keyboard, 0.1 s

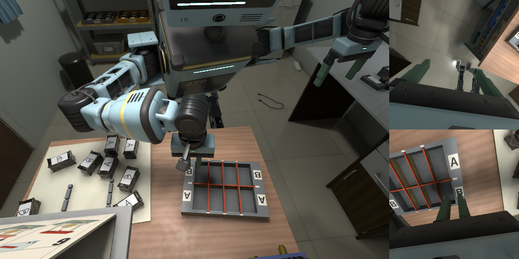R -6 508 299, 0 100 -1, -100 0 3, 17. L 431 347 507, 0 100 0, -96 0 -29, 110. Base. Camera 595, 0 76 65, 100 0 0

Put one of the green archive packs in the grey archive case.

R> a21 r1 w10 z38
